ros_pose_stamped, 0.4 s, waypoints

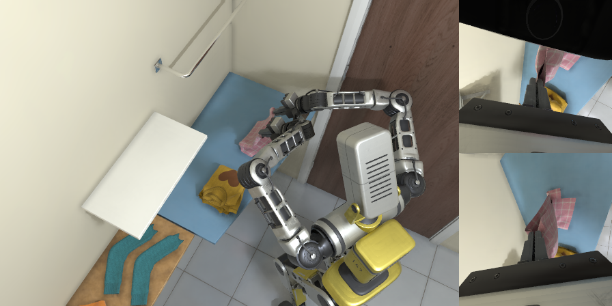R 571 -53 224, 58 36 -73, -67 -29 -68, 2. L 525 50 215, 66 34 -67, -61 -27 -75, 2. Base. Camera -145 624 1554, 43 -27 -86, -53 -85 0
right_pose: {position: {x: 0.5713, y: -0.0529, z: 0.2243}, orientation: {x: -0.788, y: 0.495, z: -0.162, w: 0.329}}
right_gripper: {position: 0.0016}
left_pose: {position: {x: 0.5246, y: 0.0496, z: 0.2151}, orientation: {x: -0.769, y: 0.491, z: -0.207, w: 0.353}}
left_gripper: {position: 0.0020}
base: {forward: 0.0000, left: 0.0000, turn_left: 0.000}

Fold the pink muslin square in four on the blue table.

right_pose: {position: {x: 0.5598, y: -0.0583, z: 0.2791}, orientation: {x: -0.777, y: 0.480, z: -0.182, w: 0.364}}
right_gripper: {position: 0.0000}
left_pose: {position: {x: 0.5142, y: 0.0443, z: 0.2704}, orientation: {x: -0.765, y: 0.485, z: -0.210, w: 0.367}}
left_gripper: {position: 0.0000}
base: {forward: -0.0001, left: 0.0001, turn_left: 0.000}
